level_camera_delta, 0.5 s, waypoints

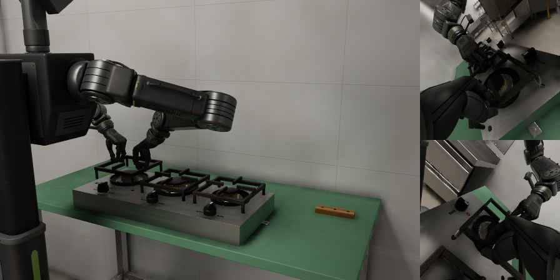R -240 399 1304, 0 100 0, -88 0 47, 5, tips 13 29 104, 19 47 105, 6 47 105, -9 36 47, -18 35 42. L -361 397 1421, 0 100 -1, -88 0 47, 5, tips 12 -31 104, 19 -48 106, 5 -49 105, -8 -35 47, -19 -35 43. Base. Camera 521, 0 22 97, 100 1 0

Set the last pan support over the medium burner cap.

R499515500500499500495t502522491i499490496m499488494r500500500l500500500 L498515498500499500495t502480491i498513495m500510495r500501501l500500500 B500500500
